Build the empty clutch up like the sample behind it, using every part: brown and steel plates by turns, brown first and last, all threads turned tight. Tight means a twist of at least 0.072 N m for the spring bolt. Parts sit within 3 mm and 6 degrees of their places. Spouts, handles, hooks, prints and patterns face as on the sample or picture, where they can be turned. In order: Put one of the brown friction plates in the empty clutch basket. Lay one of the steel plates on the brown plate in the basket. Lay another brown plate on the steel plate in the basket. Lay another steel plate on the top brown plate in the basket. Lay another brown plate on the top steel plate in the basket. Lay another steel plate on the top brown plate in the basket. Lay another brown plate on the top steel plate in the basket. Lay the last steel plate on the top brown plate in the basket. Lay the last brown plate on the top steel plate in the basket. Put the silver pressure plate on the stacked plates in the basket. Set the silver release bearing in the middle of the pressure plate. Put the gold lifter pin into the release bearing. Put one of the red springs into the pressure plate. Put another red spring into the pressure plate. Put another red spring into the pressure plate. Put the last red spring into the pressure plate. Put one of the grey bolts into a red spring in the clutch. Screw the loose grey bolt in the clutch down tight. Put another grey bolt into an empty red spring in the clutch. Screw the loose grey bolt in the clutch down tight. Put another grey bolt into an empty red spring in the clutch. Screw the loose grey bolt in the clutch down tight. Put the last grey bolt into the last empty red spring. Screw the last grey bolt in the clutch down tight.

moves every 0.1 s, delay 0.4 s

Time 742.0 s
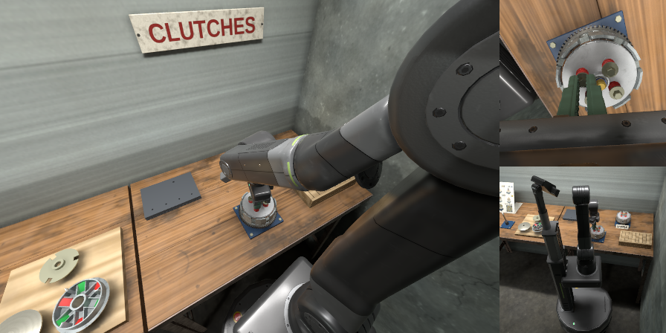C545 R501628336500600500489500599009e531507276 E550545

R501500499500557500500
R501500499500557500500
R501500499500558500500
R501500499500558500500
R500500499500558500500
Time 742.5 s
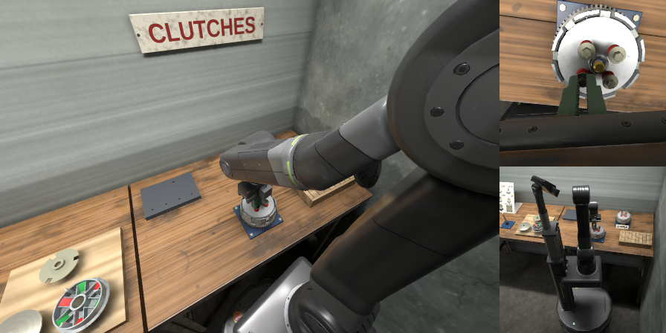C545 R501628336500600500583500556009e531507276 E550545

R500500499500557500500
R500500499500557500500
R500500499500558500500
R500500499500558500500
R500500499500557500500
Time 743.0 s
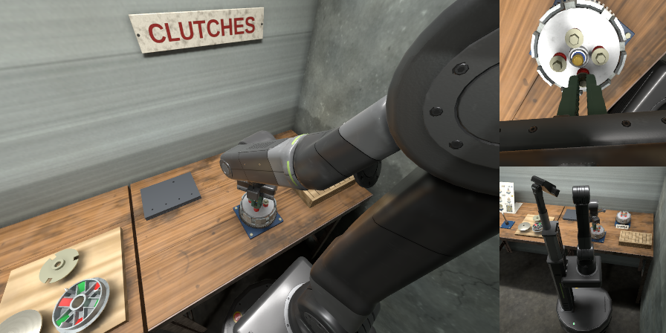C545 R501628337500600500588500452009e531507276 E550545

R500500499500557500500
R500500499500558500500
R500500499500554500510
R500500499500534500507
hold
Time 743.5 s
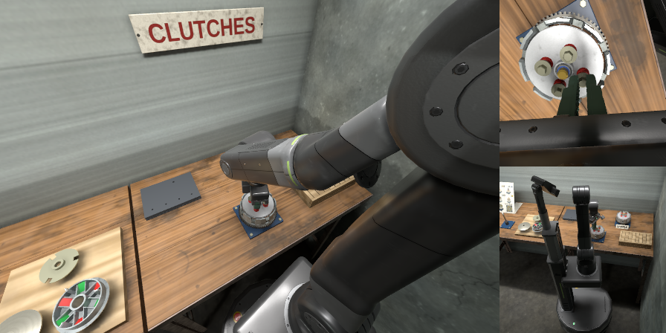C545 R501629336500600499499499400009e531507276 E550545

hold
R501500500500496500500
R501500500500476500500
R501499500500454500500
R501499500500444500500
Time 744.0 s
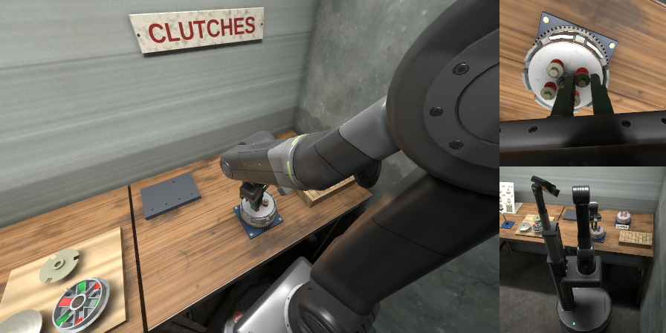C545 R501629336500600499440500420019e531507276 E550545

R501500500500442501500
R501500499500442501500
R501499499500442500500
R501499500500442500500
R500500500500443500500
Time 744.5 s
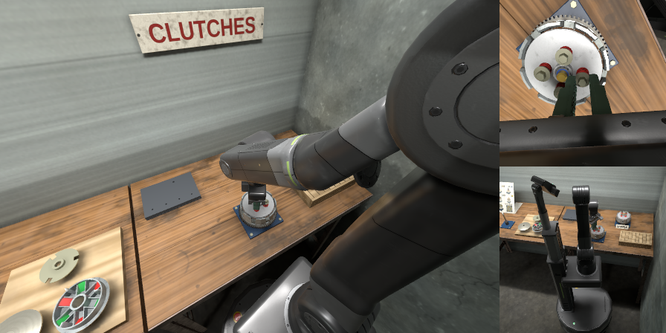C545 R501629336500600500504500400016e531507276 E550545

R500500500500443500500
R501500499500442500500
R501500500500442500500
R501499500500442500500
R501499500500443500500
